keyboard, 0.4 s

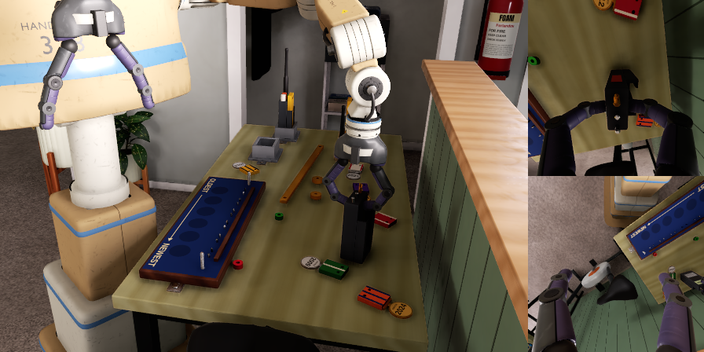R -227 200 661, 0 100 0, 76 0 65, 126, tips 0 -74 146, 0 74 147. L 172 434 808, 0 100 0, 89 0 -45, 23, tips 0 22 130, 0 -18 130. Base. Camera 533, 0 42 91, 100 -1 0

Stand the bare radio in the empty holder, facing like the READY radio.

L> r13 e1 x16 thumb 0 -9 -5 index 0 12 -8
